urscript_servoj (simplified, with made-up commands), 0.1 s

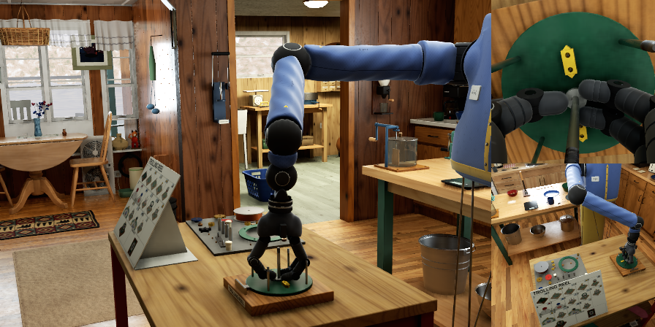R joints 94 6 -116 88 -64 2 -8, 763 108 880, 5 0 -100, -100 0 -5, 8, tips 0 -16 158, 15 15 160, -15 15 160. Torso joints 795. Base. Camera 1013 1394 1396, -13 -98 -17, -99 14 -3
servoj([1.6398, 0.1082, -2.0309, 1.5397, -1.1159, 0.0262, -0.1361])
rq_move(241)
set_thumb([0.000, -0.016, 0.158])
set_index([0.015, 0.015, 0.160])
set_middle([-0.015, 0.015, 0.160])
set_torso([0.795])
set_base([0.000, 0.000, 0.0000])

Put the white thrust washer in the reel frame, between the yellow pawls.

servoj([1.6397, 0.1104, -2.0300, 1.5446, -1.1142, 0.0215, -0.1331])
rq_move(255)
set_thumb([0.000, -0.013, 0.156])
set_index([0.015, 0.013, 0.160])
set_middle([-0.015, 0.013, 0.159])
set_base([0.000, 0.000, -0.0002])
